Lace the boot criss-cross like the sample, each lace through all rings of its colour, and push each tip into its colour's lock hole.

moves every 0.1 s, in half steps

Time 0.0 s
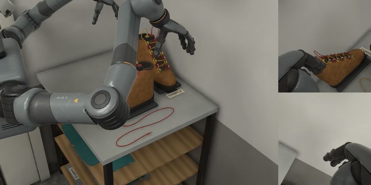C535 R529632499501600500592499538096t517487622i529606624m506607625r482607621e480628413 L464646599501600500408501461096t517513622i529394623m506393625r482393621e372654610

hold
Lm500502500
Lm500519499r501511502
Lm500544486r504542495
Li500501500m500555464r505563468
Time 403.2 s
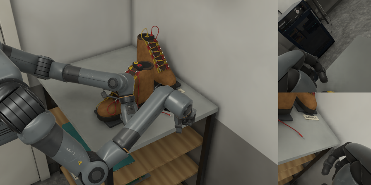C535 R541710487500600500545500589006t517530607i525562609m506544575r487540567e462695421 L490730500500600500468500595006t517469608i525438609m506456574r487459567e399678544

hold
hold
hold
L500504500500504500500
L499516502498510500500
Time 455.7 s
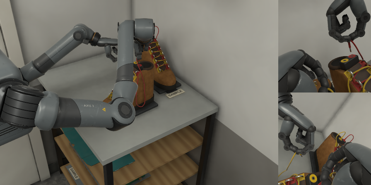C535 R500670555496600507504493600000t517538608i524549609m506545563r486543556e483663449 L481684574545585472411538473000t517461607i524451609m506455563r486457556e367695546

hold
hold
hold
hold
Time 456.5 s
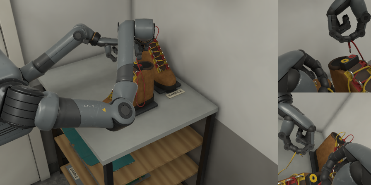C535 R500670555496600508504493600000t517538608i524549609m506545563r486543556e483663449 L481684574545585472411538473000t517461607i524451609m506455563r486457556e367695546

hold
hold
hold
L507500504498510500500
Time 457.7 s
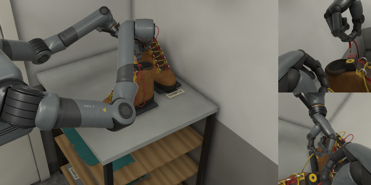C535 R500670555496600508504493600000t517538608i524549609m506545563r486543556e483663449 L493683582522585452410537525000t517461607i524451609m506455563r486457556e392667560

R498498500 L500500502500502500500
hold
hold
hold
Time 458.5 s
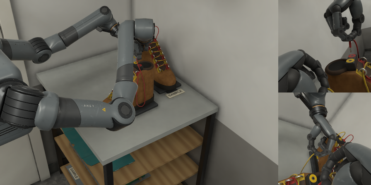C535 R500670555496600508504493600000t517538608i524549609m506545563r486543556e483663449 L493684582522585452410537525000t517461607i524451609m506455563r486457556e393666560

R501502498
R501506498
R499506496
R499506496
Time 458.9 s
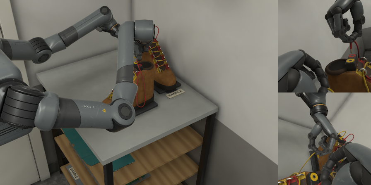C535 R500671555496600508504493600000t517538608i524549609m506545563r486543556e483664449 L493684582522585452410537525000t517461607i524451609m506455563r486457556e393666560

R501506498
R500508500
R500510502
R500508502
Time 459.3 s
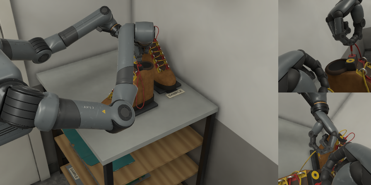C535 R500673555496600507504493600000t517538608i524549609m506545563r486543556e482665448 L493684582522585452410537525000t517461607i524451609m506455563r486457556e393666560

R502506501
R502506501
R502504501
R502504501
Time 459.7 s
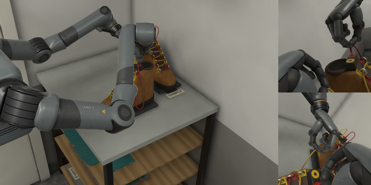C535 R501674555496600508504493600000t517538608i524549609m506545563r486543556e482665448 L493684582522585452410537525000t517461607i524451609m506455563r486457556e393666560

hold
hold
hold
hold
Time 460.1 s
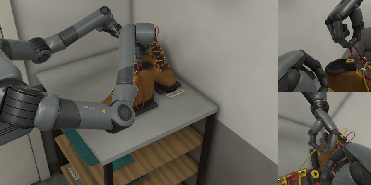C535 R501674555496600508504493600000t517538608i524549609m506545563r486543556e482665448 L493684582522585452410537525000t517461607i524451609m506455563r486457556e393666560

R500504500
R500506500
R500508500
R500508500t504518489i499484488
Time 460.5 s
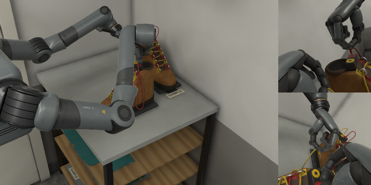C535 R501675555496600508504493600000t517538608i524549609m506545563r486543556e482665448 L493684582522585452410537525000t517461607i524451609m506455563r486457556e393666560

R500508500t503514492i499488491
R500510500t502509495i499491494m500500499
R500510500t502506497i500494497m500500501r500500501
R500510500t502504498i500496498m500500503r500499503
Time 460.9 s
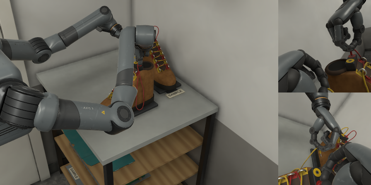C535 R501676555496600508504492600000t516538608i524549609m506545564r486543557e482666448 L493684582522585452410537525000t517461607i524451609m506455563r486457556e393666560

R500512500m500499505r500499504
R500510500t502505498m500499505r500499504
R500504500r500499503
R502500500m500500503r500499502
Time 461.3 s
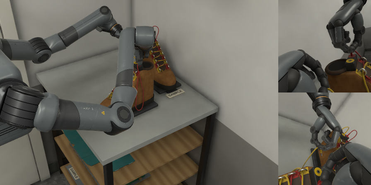C535 R501677555496600508504493600000t516538608i524550609m506544569r487541562e482666448 L493684582522585452410537525000t517461607i524451609m506455563r486457556e393666560

R502498500r500500502
R500498500
R500498500r500500501
hold
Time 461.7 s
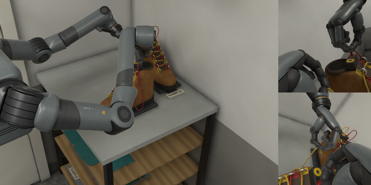C535 R501677555496600507504493600000t516538608i524550609m506544571r487541563e482666448 L493684582522585452410537525000t517461607i524451609m506455563r486457556e393666560

hold
Rt502506497i500495497m500500499r500500499
Rm500500498r500500498
R500496500t502507496i499494496m500500497r500500497
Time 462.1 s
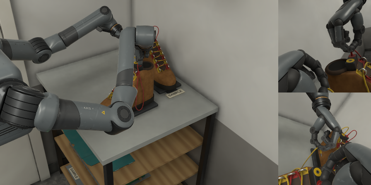C535 R501677555496600507504493600000t516538608i524550609m506544569r487541562e482666448 L493684582522585452410537525000t517461607i524451609m506455563r486457556e393666560

R500494500t502508496
R500494500i499493495m500500498r500501498
R500496500t502509496i499492495m500501498r500501498
R500496500t502510495m500501498
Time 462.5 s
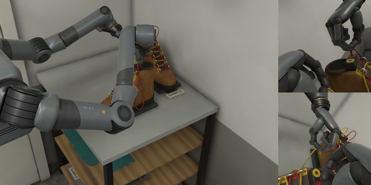C535 R501676556496600508504493600000t516538608i524549609m506544566r487542559e482666448 L493684582522585452410537525000t517461607i524451609m506455563r486457556e393666560

Rt503510495i500491494
R500496498t503511494m500500499r500501499
Ri499490493m500500499
Rt503512494
R498496500t503513493i499489492m500500499r500500499
R498494500i499488492
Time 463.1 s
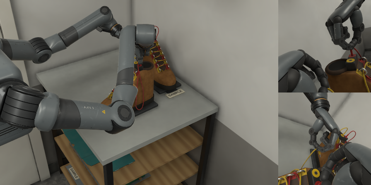C535 R501675556496600507504493600000t516538608i524550609m506545565r486543558e482665448 L493684582522585452410537525000t517461607i524451609m506455563r486457556e393666560

R500494498t503514492i499488491
R500494498i499487491
Rt504515491i499487490
R498498499t504516490i499486489m500500501r500500501
Rt504517490
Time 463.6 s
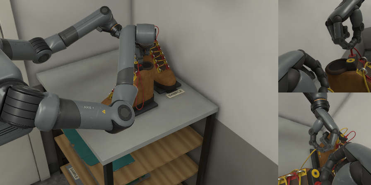C535 R501675556496600508504493600000t516538608i524549609m506545565r486543558e482665448 L493684582522585452410537525000t517461607i524451609m506455563r486457556e393666560

Ri499485488
hold
Rt504518489i499484487
hold
Rt505519488i499483486
R500500498t505520488m500500499r500500499
Rt505520487i499482485
R500500500t505521487
Rt505521486i499481484m500500499
hold
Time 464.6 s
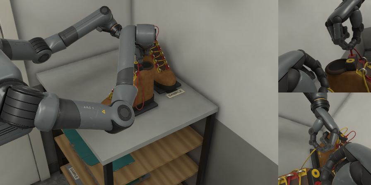C535 R501675556496600508504493600000t516539608i524549609m506545564r486543557e482665449 L493684582522585452410537525000t517461607i524451609m506455563r486457556e393666560

R498500499
Rr500500499
hold
Rt504515490i499488489m500500502r500499502
Rt502503496i500500496m500500506r500499505
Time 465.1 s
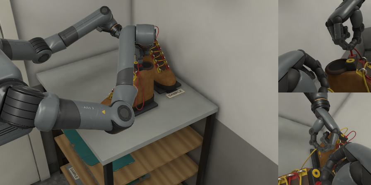C535 R501675555496600508504493600000t516539608i524549609m506545564r487542557e482665448 L493684582522585452410537525000t517461607i524451609m506455563r486457556e393666560

Rt501495499i501510500m500499510r500500507
Rt501493500i501511501r500500506
Rt501492501i501510502m500500505r500499505
Rt500496500i500503500
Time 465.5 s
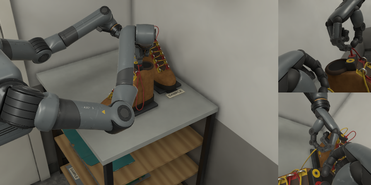C535 R501675555496600508504493600003t517533607i525560609m506544574r487541565e482665448 L493684582522585452410537525000t517461607i524451609m506455563r486457556e393666560

Rt500499500r500499502
hold
R500494500
R502486500 L500496498
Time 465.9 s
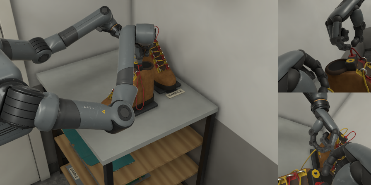C535 R501674556496600508504493600004t517532607i525561609m506544575r487540567e482665448 L493684582522585452410537525000t517461607i524451609m506455563r486457556e393666560

R508474498500500502500 L495482495505498505500
R517466492503498505500 L491462488513494511500
R537474476511496512500 L487436470522486515500
R558494459517494520500 L486420450530478515500
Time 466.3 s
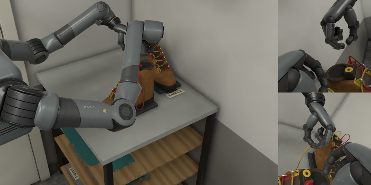C535 R507669553489599512502488599004t517532607i525561609m506544575r487540567e484663448 L491673578517592465406526521000t517461607i524451609m506455563r486457556e389668561

R570532450526492533500 L499438428531470511500
R571562454534492537500 L515466416525468502500
R557572472530496532500 L524492428516476498500
R535562490522498523500 L526506446507486496500
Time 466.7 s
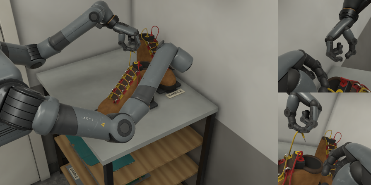C535 R519681545465588532503467594004t517532607i525561609m506544575r487540567e482670441 L494667563520597485402521505000t517461607i524451609m506455563r486457556e385673560

R514538499512500514500 L519510469
R502512501505500505500 L510506483
L504502491
R500500498 L501500496
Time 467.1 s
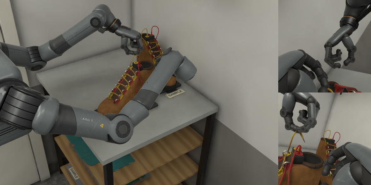C535 R520684545461585536504463593004t517532607i525561609m506544575r487540567e481671442 L497669560521597486403522504000t517461607i524451609m506455563r486457556e387674558

hold
hold
L500500500
hold
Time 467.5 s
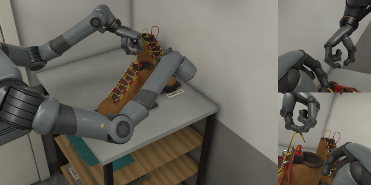C535 R520684545461585535504463593004t517532607i525561609m506544575r487540567e481671442 L497669560521597485403522504000t517461607i524451609m506455563r486457556e387674558

hold
hold
hold
hold
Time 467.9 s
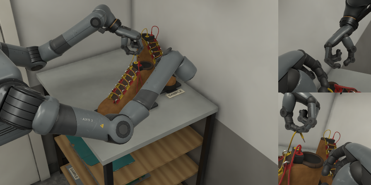C535 R520684545461585535504463593004t517532607i525561609m506544575r487540567e481671442 L497669559521597485403522504000t517461607i524451609m506455563r486457556e387674558

hold
R492500494498510500500
R484500485498520500500
R471502474500536500500
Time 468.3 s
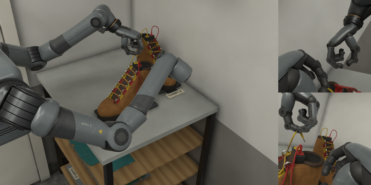C535 R518684543465586539514464592004t517532607i525561609m506544575r487540567e480675437 L497669560521597485403522504000t517461607i524451609m506455563r486457556e387674558

R459500467500550500500
R452500464500554500500
R456498470502550500500
R469498481502534500500 L500500502500498500500
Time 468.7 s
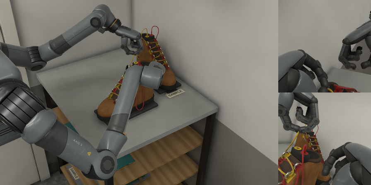C535 R510684536483585550548463580004t517532607i525561609m506544575r487540567e469690422 L497669559521597485403522504000t517461607i524451609m506455563r486457556e387674558

R483498490500520500500 L500500502
R495500495
hold
R500502500500500500500
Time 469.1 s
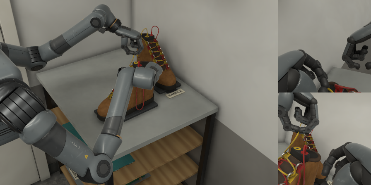C535 R509684535486585550552463577004t517532607i525561609m506544575r487540567e465693421 L497669559521597486403522504000t517461607i524451609m506455563r486457556e387674558

hold
hold
hold
hold
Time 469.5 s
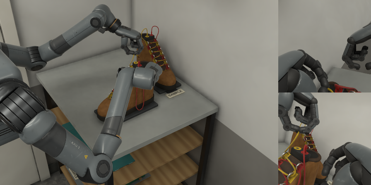C535 R509685536486585550552463577004t517532607i525561609m506544575r487540567e465693421 L497669560522597486403522504000t517461607i524451609m506455563r486457556e387674558

L498502499
L496504499
L495504497
L495504497
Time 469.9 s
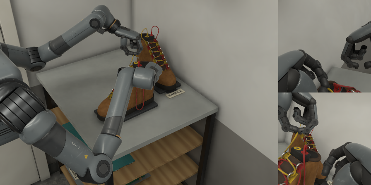C535 R509685536486585550552463577004t517532607i525561609m506544575r487540567e465693421 L496669559522597486403522504000t517461607i524451609m506455563r486457556e386675558

L493506498
L493508498
L493506496
L493504496
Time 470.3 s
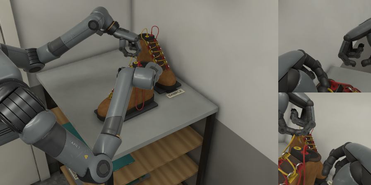C535 R509685536486585550552463577004t517532607i525561609m506544575r487540567e465693421 L494671558522597486403522504000t517461607i524451609m506455563r486457556e385677558

L495506497
L495506497
L493506498
L493506498
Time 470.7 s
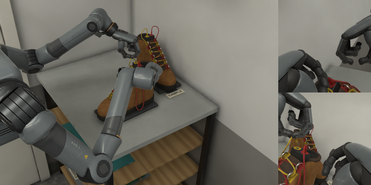C535 R509685535486585550552463577004t517532607i525561609m506544575r487540567e465693421 L493672558521597486403522503000t517461607i524451609m506455563r486457556e383678557

L495504497
L498506499
L500506500
L502506501
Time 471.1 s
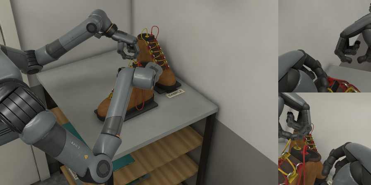C535 R509685535486585550552463577004t517532607i525561609m506544575r487540567e465693421 L493674558522597486403522504000t517461607i524451609m506455563r486457556e382679557

L502506501
L502506501
L502506501
L504502501
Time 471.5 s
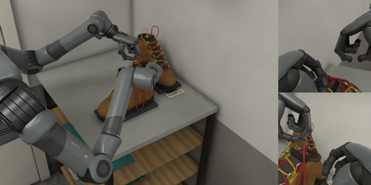C535 R509685535486585550552463577004t517532607i525561609m506544575r487540567e465693421 L494675558522597486403522504000t517461607i524451609m506455563r486457556e382679557

L505500503
L507500504
L508500506
L508502506t504483490i499516487
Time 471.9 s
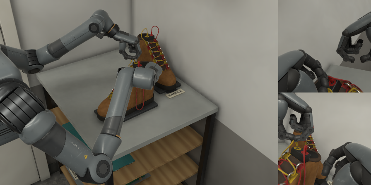C535 R508684535486585550552463577004t517532607i525561609m506544575r487540567e465693421 L495674559522597486403522503000t517461607i524451609m506455563r486457556e384678557

L509502504t503486492i499514490m500500501r500500501
L500502500t502488494i499511492m500500502
Lt502491496i500509494m500500503r500501502
Lt501494497i499506496m500501503r500501503
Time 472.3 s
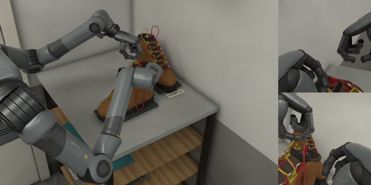C535 R509685535486585550552463577004t517532607i525561609m506544575r487540567e465693421 L495674559522597486403522503000t517461608i524451609m506455566r487458558e384678557

Lt501496498i499504497m500501503r500501504
Lm500501503
Lm500500503r500501503
Lt502495498i500506497
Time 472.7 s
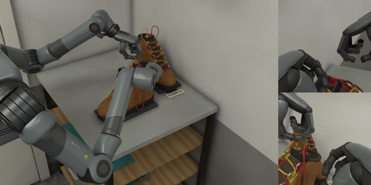C535 R509685535486585550552463577004t517532607i525561609m506544575r487540567e465693421 L495674559522597486403522504000t516462608i524450609m506456569r487459562e384678557

L502502500t502494497i500506496
L504506499i499507496
L504508501t502496498i500505497
hold
